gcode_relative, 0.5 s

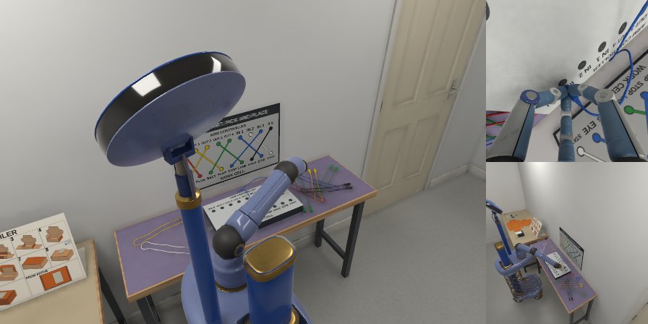R 440 -505 74, 61 17 -77, 74 22 63, 5, tips 0 -8 144, 11 5 145, -10 4 145. Base. Camera -584 340 1157, 69 -45 -57, -58 -81 -6

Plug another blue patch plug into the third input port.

G91 G1 X0.4 Y0.3 Z-0.2 A0.0 B0.0 C0.0 S24.3
M100 (thumb) 0.0 -5.7 1.6
M100 (index) 5.8 4.0 2.0
M100 (middle) -6.2 3.4 1.9
